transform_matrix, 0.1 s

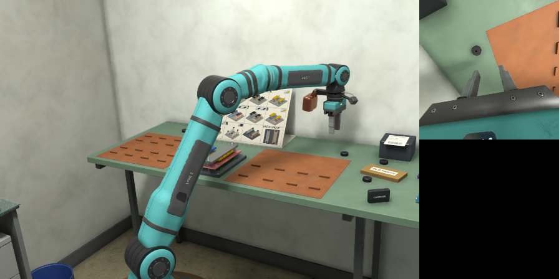R 670 -613 121, 0 1 -100, -90 45 0, 42. Base. Camera -1101 -532 683, 92 23 -32, 22 -97 -7
matrix: -0.445 -0.895 0.001 0.670 -0.895 0.445 0.005 -0.613 -0.005 0.001 -1.000 0.121; gripper: 0.042
base: 0.000 0.000 0.000

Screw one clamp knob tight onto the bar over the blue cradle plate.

matrix: -0.317 -0.948 0.001 0.684 -0.948 0.317 0.004 -0.658 -0.004 0.000 -1.000 0.090
